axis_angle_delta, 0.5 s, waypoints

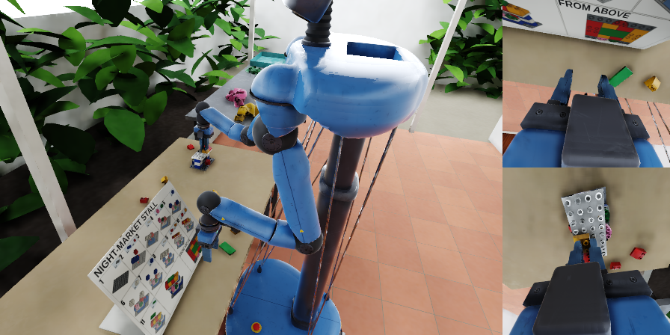R 573 -420 101, 1 0 -100, 100 -3 1, 16. L 261 230 87, 0 0 -100, 0 -100 0, 50. Base. Camera -28 857 898, 21 -81 -55, -96 -28 5

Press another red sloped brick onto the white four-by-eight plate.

right position: -2.7 -2.8 1.7; rotation: 0.06 0.04 -1.00 7.5; gripper: 1.6
left position: 0.0 0.0 0.0
base: 0.0 0.0 0.0
